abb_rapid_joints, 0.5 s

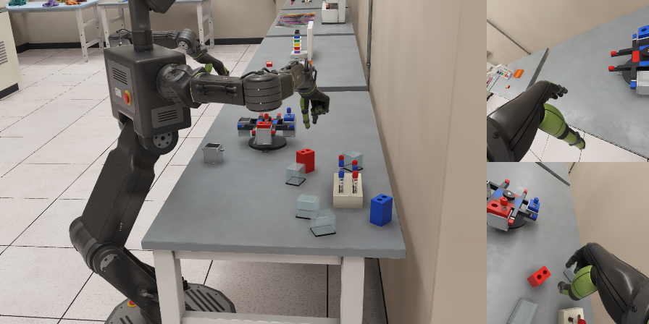R joints 121 79 -121 119 84 -51 18, 444 -307 1030, 0 1 -100, 91 41 0, 20, tips 15 22 124, 15 71 125, 6 43 74, -10 40 66, -21 39 60. L joints 98 76 -91 132 65 -74 60, 421 274 1048, 0 0 -100, -100 0 0, 96, tips 15 12 123, 21 -106 124, 4 -106 125, -13 -107 122, -28 -104 102. Torso joints 451. Base. Camera -639 -1641 1606, 48 79 -38, 84 -54 -5
T_ROB_R: MoveAbsJ [121.3,79.5,-121.2,118.9,84.0,-51.0,18.0], vmax, fine, tool0;
T_ROB_R: g_MoveTo 19.8;
T_ROB_R: Set_thumb [14.6,22.4,123.9];
T_ROB_R: Set_index [14.9,71.3,125.2];
T_ROB_R: Set_middle [6.3,43.0,73.8];
T_ROB_R: Set_ring [-9.8,40.4,65.8];
T_ROB_R: Set_little [-21.4,38.7,59.5];
T_ROB_L: MoveAbsJ [98.4,75.7,-91.3,131.8,64.7,-73.5,60.0], vmax, fine, tool0;
T_ROB_L: g_MoveTo 96.0;
T_ROB_L: Set_thumb [15.1,12.0,123.1];
T_ROB_L: Set_index [21.1,-105.7,124.2];
T_ROB_L: Set_middle [4.0,-106.2,125.3];
T_ROB_L: Set_ring [-12.5,-106.9,121.5];
T_ROB_L: Set_little [-28.1,-104.4,102.2];
Set_torso [450.5];
Set_base [0.0,0.0,0.0];

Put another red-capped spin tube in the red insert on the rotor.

T_ROB_R: MoveAbsJ [117.5,89.5,-118.3,104.4,93.8,-52.5,-5.6], vmax, fine, tool0;
T_ROB_R: g_MoveTo 20.1;
T_ROB_R: Set_thumb [14.5,22.5,123.9];
T_ROB_R: Set_index [14.8,71.8,125.1];
T_ROB_R: Set_middle [6.2,43.2,74.1];
T_ROB_R: Set_ring [-9.8,40.4,66.1];
T_ROB_R: Set_little [-21.2,38.8,59.5];
T_ROB_L: MoveAbsJ [98.4,75.6,-91.4,131.7,64.7,-73.5,59.9], vmax, fine, tool0;
